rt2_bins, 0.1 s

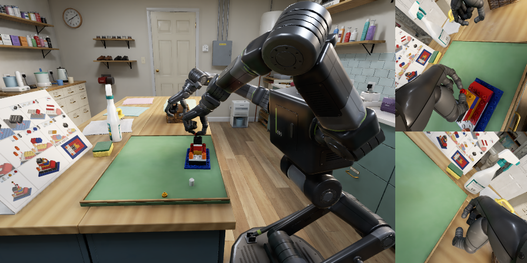R 513 -294 114, 4 1 -100, 99 10 4, 12, tips 18 28 106, 17 66 107, 6 43 74, -10 40 66, -21 39 60. L 439 -67 104, -1 0 -100, -79 61 1, 3, tips 18 -33 107, 20 -58 109, 6 -45 63, -10 -42 57, -22 -41 51. Base. Camera 513 646 392, -11 -93 -35, -99 11 1

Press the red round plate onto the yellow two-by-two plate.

0 128 128 128 128 128 128 221 128 128 128 128 128 128 128 128 128 128 128 128 128 128 128 128 128 126 128 128 128 255 128 128 128 128 128 128 128 128 128 128 128 128 128 128 128 128 128 128
